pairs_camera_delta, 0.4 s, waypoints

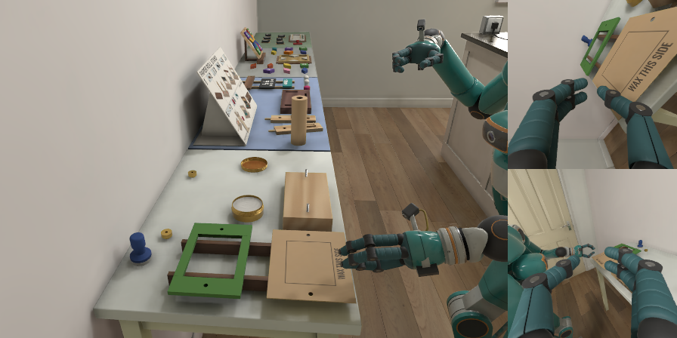R 394 -261 929, -52 48 -70, -83 -11 54, 36, tips 0 -27 145, 12 26 146, -12 26 146. L 170 160 656, -93 22 30, 37 53 76, 14, tips 0 16 146, 12 -15 147, -12 -15 147. Base. Camera 563, -3 -88 -48

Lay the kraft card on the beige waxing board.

R: position x=+0 y=+0 z=+0 grip=+1 thumb thumb_x=+0 thumb_y=+0 thumb_z=+0 index index_x=+0 index_y=+0 index_z=+0 middle middle_x=+0 middle_y=+0 middle_z=+0 | L: position x=+89 y=-8 z=+53 rotation rx=-23.9 ry=+3.6 rz=+16.1 grip=-1 thumb thumb_x=+0 thumb_y=+0 thumb_z=-1 index index_x=+0 index_y=+0 index_z=+0 middle middle_x=+0 middle_y=+0 middle_z=+0
